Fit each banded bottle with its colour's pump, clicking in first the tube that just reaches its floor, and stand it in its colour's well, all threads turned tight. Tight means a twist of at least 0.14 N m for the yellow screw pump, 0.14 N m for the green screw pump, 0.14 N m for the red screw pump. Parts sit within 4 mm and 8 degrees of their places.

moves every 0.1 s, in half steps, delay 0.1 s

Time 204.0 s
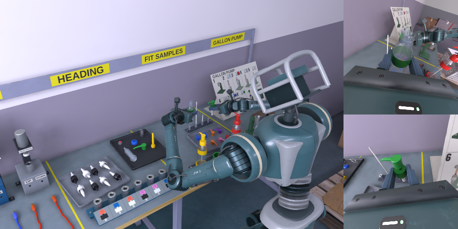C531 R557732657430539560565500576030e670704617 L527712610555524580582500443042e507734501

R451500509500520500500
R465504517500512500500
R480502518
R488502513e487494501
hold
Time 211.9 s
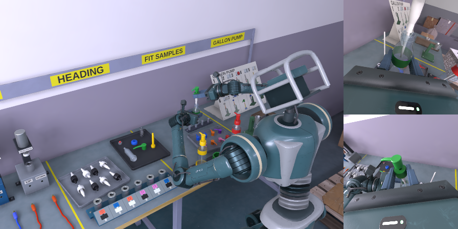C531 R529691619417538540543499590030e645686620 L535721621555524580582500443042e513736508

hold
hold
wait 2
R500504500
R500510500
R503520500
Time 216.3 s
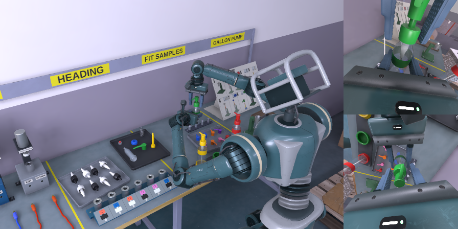C531 R532706618500600500408501540049e602669597 L535721621555524580582500443042e513736508

hold
hold
R503502500500500500491
R505504496500500500476
hold
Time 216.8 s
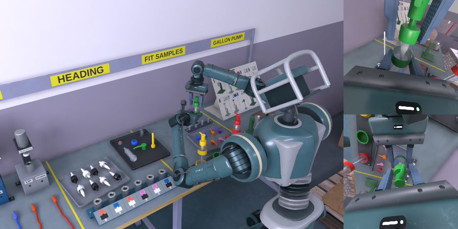C531 R532707617501600500408501540039e602669598 L535721621555524580582500443042e513736508

hold
hold
R500500500500506500500
R500500500500528500494
R500500500498556499500e500494497
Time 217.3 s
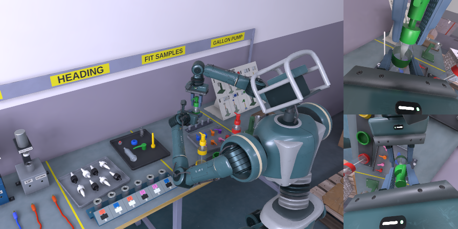C531 R532707617501600500409501541030e603670598 L535721621555524580582500443042e513736508

R500500500498584499500
R500500500501602498500
R500500500501608498500
R500500500498610499500
R500500500498612499500e503496500
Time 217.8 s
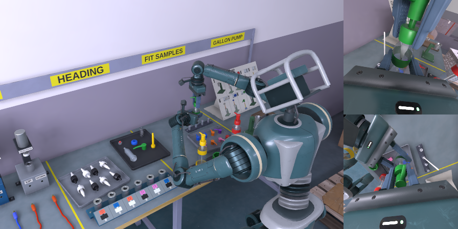C531 R532707617501600499476501597030e602669598 L535721621555524580582500443042e513736508

R501500498501610498500
R501500498501610498500
R501502498498610499500 L499500502498498499500
R500502500498612499500 L499500502
R501500498500610497500e500494497
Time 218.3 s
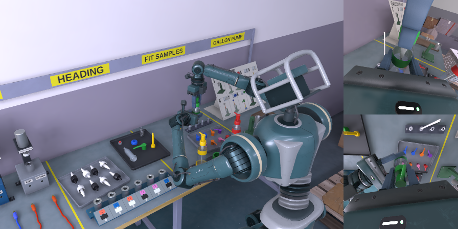C531 R532707618500600499573500568030e603669599 L535721621555524580582500443042e513736508

R500500497500612497500
R500500497501612498500
R500502497501612498500
R500502497498610499500
R500502497498612499500e500496500
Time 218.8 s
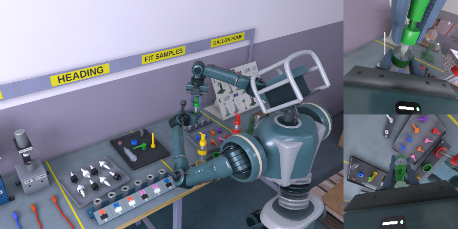C531 R532707618500600500595500468030e603669599 L535721621555523580583500444042e513737508

R500502497500610497500
R500500497500610497500
R500502497498606499500
R498502499500590500500
R498500499500570500514
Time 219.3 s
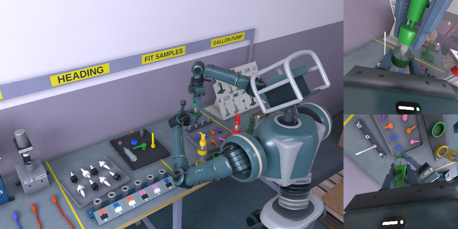C531 R532707617500600500522499403030e603669599 L535721621555524580583499444042e513736508

R498500499500540500500
R500500500500514500500
hold
R502500501500494500540
R500500500500472500540e501492498
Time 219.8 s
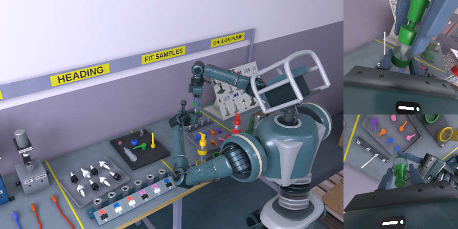C531 R532707617500600500497500400044e603670599 L535721621555524580583500444042e513736508

R500500500500444500534
R500500500500418500500
R500500500499400502500
R500500500499392502500
R500500500500392500500
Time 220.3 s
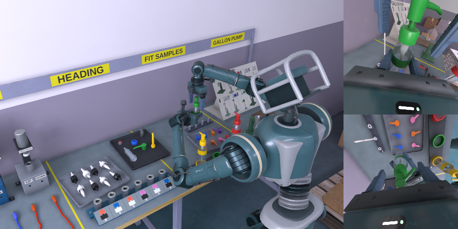C531 R532707617500600499562499422087e603669598 L535721621555524580583500444042e513736508

R500500500502392501500e502496501
R500500500500392503500
R502500501499392502500
R500502500500392500500
R498500499500392500500
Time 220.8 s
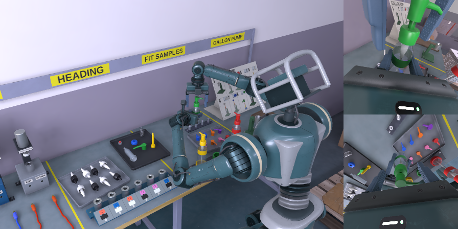C531 R532707617500600499599500514087e603669599 L535721621555524580583500444042e513736508

R500498497500392500500e498494496
R500500500500390503500
R502500501500392503500
R502502501500392500500
R500500500500392500500
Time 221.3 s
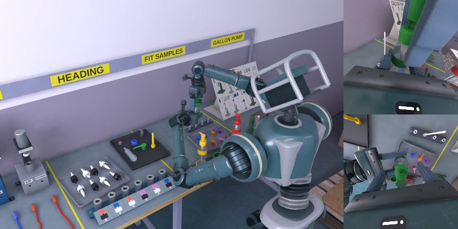C531 R532707617500600499539501592087e603670599 L535721621555524580583500444042e513736508

R498498499500392500500e501496496
R500500500502392501500
R500500500500390503500
R500500500499390502500
R500500500500392500500e500494497
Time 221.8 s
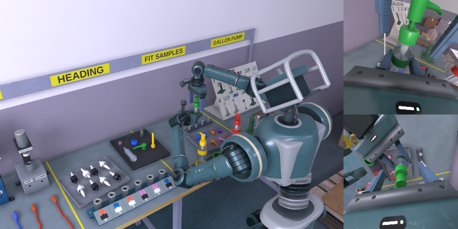C531 R532707617500600500448500586087e603670599 L535721621555524580583500444042e513736508

R500500500500392500500
R500498500499392502500 L500500500
R500500500500392503500
R500502500502392501500
R500500500500392500460
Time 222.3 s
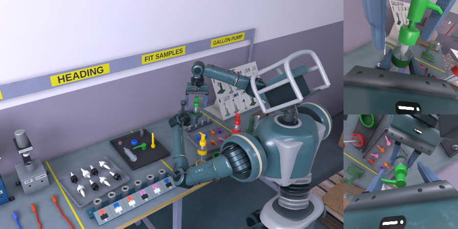C531 R532707617500600500401500489087e603670599 L535721621555524580583500444042e513736508

R500500500499390502460e500496500
R500500500500394503460
R500498500502410501465
R500500500500432500460
R500500500500462500468
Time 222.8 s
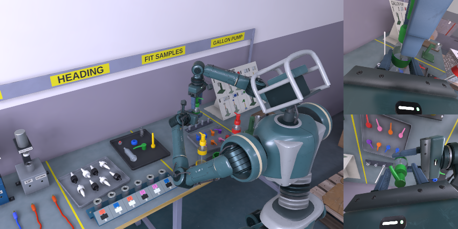C531 R532707617501600500450500413052e603670599 L535721621555524580583500444042e513736508

R500500500500488500500
R500500500
hold
hold
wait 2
R500500500500528500500
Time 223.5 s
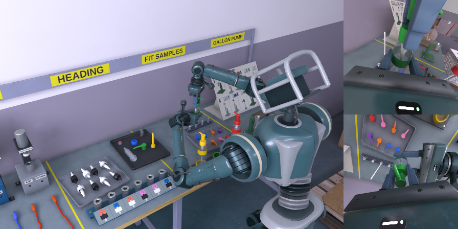C531 R532707617501600500460500408030e602670598 L535721621555524580583500444042e513736508

R500500500500562500500
R500500500500588500500e502494501
R500500500500606500500
R500500500500612500500
R498502499498616499500
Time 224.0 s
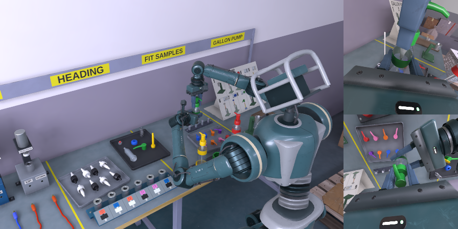C531 R532707617501600500420500440030e603669599 L535721621555524580583500444042e513736508

R498502499498618499500
R500500500501616498500e501496498
R500500500501614498500
R500500500500614500500
R500500500500616500500
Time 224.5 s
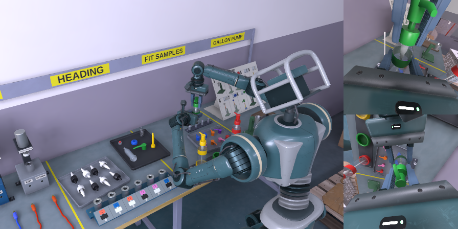C531 R532707617501600500416501554030e602669598 L535721621555524580583500444042e513737508

R500500500498616499500e500496500
R500500500500616497500
R500500500501616498500
R501502498501616498500
R500502500498616499500e500496500
